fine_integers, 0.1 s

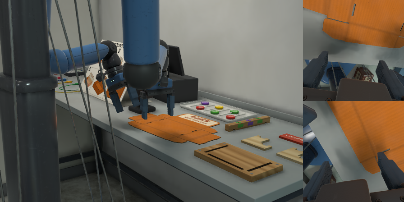R 364 2 85, 2 0 -100, 94 -34 2, 90. L 353 151 84, 9 -40 -91, 0 -91 40, 94. Base. Camera -581 -939 468, 68 70 -25, 72 -70 0
36368,177,8488,25563,18036,165,9000,35291,15112,8415,27224,233,1197,9400,0,0,0

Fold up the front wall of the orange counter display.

36378,245,8480,25560,18034,147,9000,35303,15182,8391,27218,232,1188,9400,3435,-2135,836
